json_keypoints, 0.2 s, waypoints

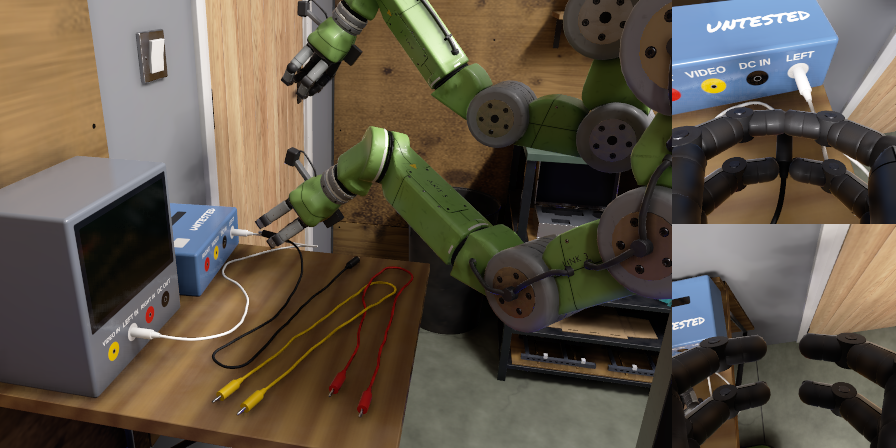R 577 -338 1130, 60 -8 -80, -14 -99 -1, 19, tips 18 -18 130, 18 18 131, -18 18 131, -18 -18 131. L 580 -148 926, 77 -18 -62, -22 -98 1, 0, tips 18 5 131, 18 -5 131, -18 -11 130, -18 12 131. Base. Camera 288 749 1324, 18 -91 -38, -98 -20 1
{"right": {"points": [505.2, -328.0, 1225.5, 580.1, -318.4, 1130.2, 574.5, -357.4, 1130.0], "thumb": [18.2, -17.9, 130.1], "index": [18.4, 17.5, 130.5], "middle": [-18.4, 17.6, 131.0], "ring": [-18.4, -17.8, 131.0]}, "left": {"points": [487.5, -126.5, 999.3, 577.6, -157.5, 925.7, 581.9, -138.0, 925.4], "thumb": [18.4, 4.7, 130.7], "index": [18.4, -4.7, 131.4], "middle": [-18.4, -10.6, 130.4], "ring": [-18.4, 11.8, 130.7]}, "base": [0.0, 0.0, 0.000]}

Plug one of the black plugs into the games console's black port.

{"right": {"points": [505.4, -328.3, 1225.3, 580.3, -318.8, 1130.0, 574.8, -357.4, 1129.8], "index": [18.4, 17.0, 130.4], "middle": [-18.4, 18.2, 130.4], "ring": [-18.4, -18.5, 130.5]}, "left": {"points": [505.9, -139.5, 990.8, 600.1, -153.3, 917.1, 600.8, -133.3, 917.0], "thumb": [18.4, -10.9, 118.4], "index": [18.4, 19.5, 111.6], "middle": [-18.4, 11.4, 114.4], "ring": [-18.4, -11.1, 114.4]}, "base": [0.2, 0.0, 0.000]}
